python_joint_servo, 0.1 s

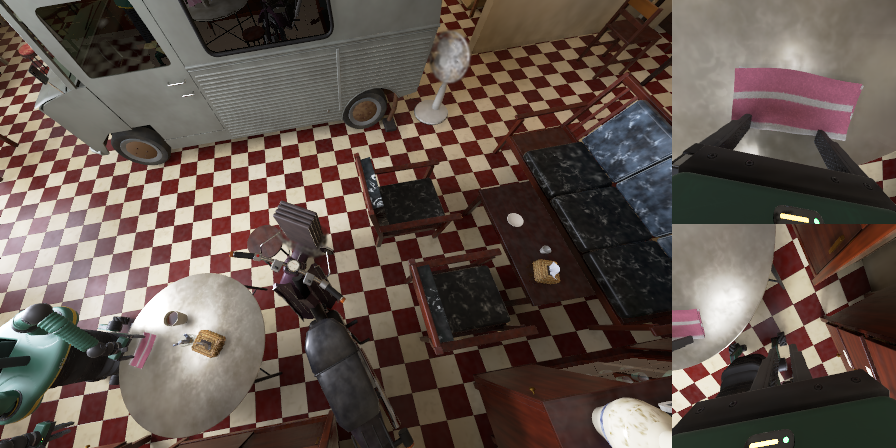R joints 32 11 23 120 -5 50 -5, 404 -264 797, 0 0 -100, -1 -100 0, 20. L joints 17 51 39 109 128 -39 -137, 461 94 616, 0 0 -100, -21 -98 0, 108. Torso joints 434. Base. Camera 1788 309 2235, -9 39 -92, 99 8 -6
right.servo_j([0.557, 0.192, 0.395, 2.097, -0.094, 0.870, -0.096])
right.gripper.move(0.020)
left.servo_j([0.292, 0.895, 0.681, 1.911, 2.237, -0.676, -2.394])
left.gripper.move(0.108)
torso.move(0.434)
base.move(0.000, 0.000, 0.000)

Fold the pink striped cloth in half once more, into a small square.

left.servo_j([0.296, 0.868, 0.719, 1.895, 2.273, -0.726, -2.399])
left.gripper.move(0.102)
